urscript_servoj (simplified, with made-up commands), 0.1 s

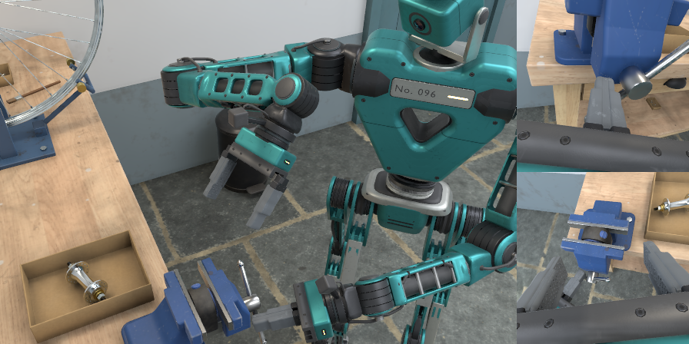R joints 88 58 -69 128 -125 106 83, 465 -274 246, 64 -30 -71, -43 -90 0, 94. L joints 34 -6 -47 69 64 -27 136, 528 -207 35, 43 -88 -22, -90 -44 0, 0. Torso joints 217. Camera 1047 -21 841, -73 -26 -64, -33 94 -1
right: servoj([1.5396, 1.0094, -1.1979, 2.2361, -2.1849, 1.8539, 1.4535])
right: rq_move(0)
left: servoj([0.5948, -0.0991, -0.8151, 1.2027, 1.1120, -0.4640, 2.3801])
left: rq_move(255)
set_torso([0.217])

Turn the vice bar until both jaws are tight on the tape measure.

right: servoj([1.5427, 1.0135, -1.1937, 2.2396, -2.1795, 1.8556, 1.4525])
left: servoj([0.4998, -0.1620, -0.8396, 1.2135, 0.9132, -0.4395, 2.4724])
left: rq_move(252)
set_torso([0.216])
